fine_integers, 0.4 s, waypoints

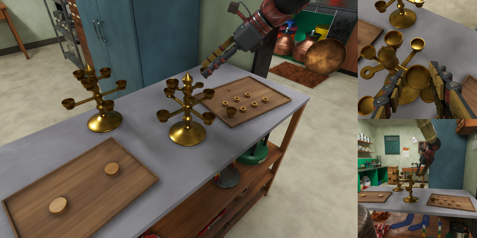R 671 -256 1044, 56 36 -74, 55 -83 1, 40. Camera 260 233 1348, 59 -51 -63, -67 -74 -2
67069,-25623,104402,-26428,-7976,-10195,3955

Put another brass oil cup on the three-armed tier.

67803,-23579,103728,-25441,-9431,-9937,3043
